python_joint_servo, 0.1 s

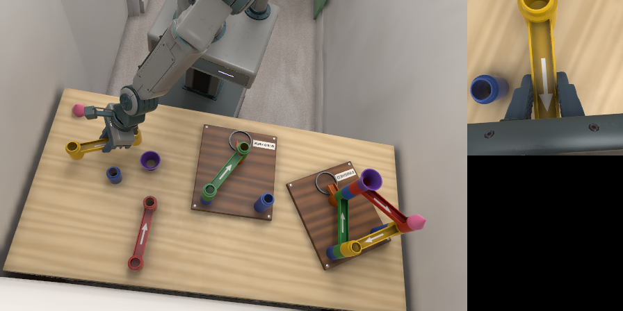R joints -29 42 -38 128 128 1 108, 511 -105 834, 29 -38 -88, -79 -61 0, 25. Torso joints 512. Base. Camera 818 200 1769, -40 4 -92, -30 94 17
arm.servo_j([-0.514, 0.730, -0.666, 2.238, 2.232, 0.025, 1.881])
arm.gripper.move(0.025)
torso.move(0.512)
base.move(0.000, 0.000, 0.000)

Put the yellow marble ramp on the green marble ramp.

arm.servo_j([-0.596, 0.727, -0.735, 2.266, 2.182, 0.121, 1.812])
arm.gripper.move(0.015)
